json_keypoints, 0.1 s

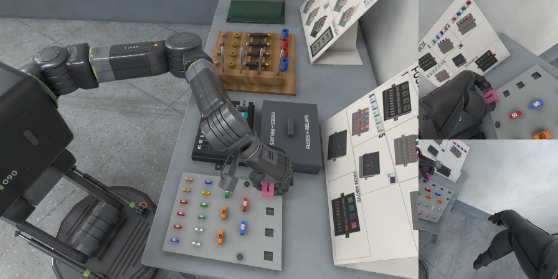R 396 -185 322, 0 0 -100, 100 0 0, 96, tips 15 -12 123, 21 106 124, 4 106 125, -13 107 122, -28 104 102. L 640 207 77, 0 -1 -100, -96 -27 0, 22, tips 15 -28 124, 23 -64 125, 6 -65 125, -9 -40 60, -21 -39 54. Base. Camera 663 -86 655, -30 51 -81, 90 43 -6
{"right": {"points": [396.5, -185.5, 441.9, 338.1, -185.3, 322.1, 454.1, -185.3, 321.7], "thumb": [14.9, -12.0, 123.1], "index": [21.1, 105.6, 124.2], "middle": [3.9, 106.3, 125.3], "ring": [-12.6, 106.7, 121.6], "little": [-28.1, 104.4, 102.2]}, "left": {"points": [640.1, 207.8, 197.4, 619.6, 201.4, 77.5, 659.9, 212.8, 77.3], "thumb": [14.8, -27.6, 124.2], "index": [23.1, -64.5, 125.3], "middle": [6.4, -64.6, 125.0], "ring": [-9.4, -39.8, 59.6], "little": [-21.0, -39.2, 54.3]}, "base": [0.0, 0.0, 0.000]}

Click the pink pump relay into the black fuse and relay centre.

{"right": {"points": [395.9, -184.6, 441.8, 337.7, -184.5, 321.9, 453.7, -184.5, 321.7]}, "left": {"points": [604.9, 243.1, 204.2, 590.7, 238.6, 84.4, 617.1, 246.1, 84.1], "thumb": [18.8, -58.3, 111.7], "index": [20.9, -47.2, 119.4], "middle": [5.5, -50.2, 118.4], "ring": [-9.4, -40.4, 57.8], "little": [-20.7, -39.7, 53.2]}, "base": [0.1, 0.0, 0.000]}
